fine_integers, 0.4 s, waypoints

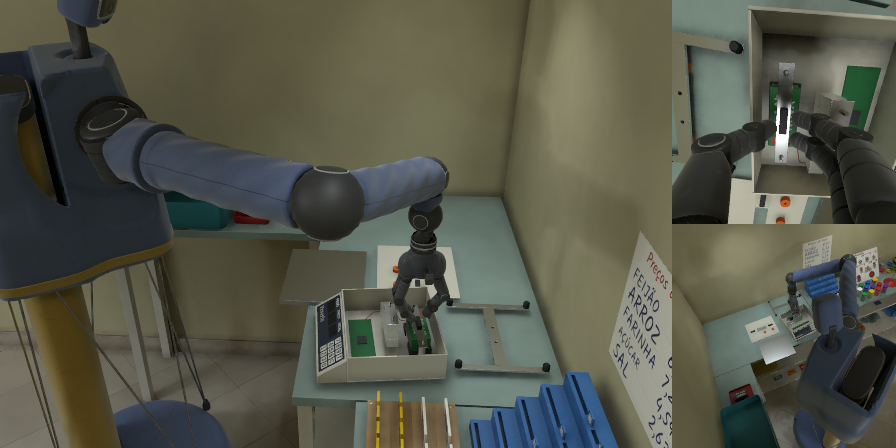R 653 -536 106, 0 -1 -100, -91 42 0, 17, tips 0 -21 176, 15 19 178, -15 19 178. Base. Camera -79 -1553 1048, 39 78 -49, 89 -45 -1
65318,-53573,10628,16939,-26376,34,1692,0,-2064,17625,1517,1893,17791,-1517,1864,17761,0,0,0

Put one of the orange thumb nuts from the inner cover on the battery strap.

65483,-53102,13486,16924,-26549,84,2871,0,-2614,17625,1517,2443,17791,-1517,2414,17761,49,-33,3
